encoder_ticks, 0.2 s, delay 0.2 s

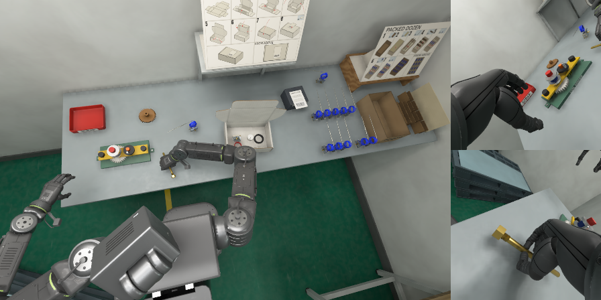R joints 57 26 -92 92 84 -46 -44, 394 33 20, 0 0 -100, -21 98 0, 0, tips 14 29 89, 16 45 91, 5 37 56, -8 33 51, -18 33 46. L joints 89 122 -115 124 129 -18 -61, 342 419 192, 35 -14 -93, -86 35 -38, 62, tips 13 -2 104, 18 -76 106, 4 -76 106, -11 -77 102, -23 -75 92. Torso joints 881. Base. Camera 130 -114 1133, 27 -14 -95, -18 -98 9
2696,2339,1002,3099,3006,1524,1552,0,14,29,89,16,45,91,5,37,56,-8,33,51,-18,33,46,3062,3435,744,3464,3518,1841,1351,62,13,-2,104,18,-76,106,4,-76,106,-11,-77,102,-23,-75,92,881,0,0,2048

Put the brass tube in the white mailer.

2784,2438,1056,3272,3001,1467,1712,0,16,39,84,18,35,85,5,37,53,-8,34,48,-18,35,43,3061,3435,744,3466,3517,1842,1351,61,13,-2,104,18,-77,106,4,-76,106,-11,-77,102,-23,-78,90,881,0,0,2048
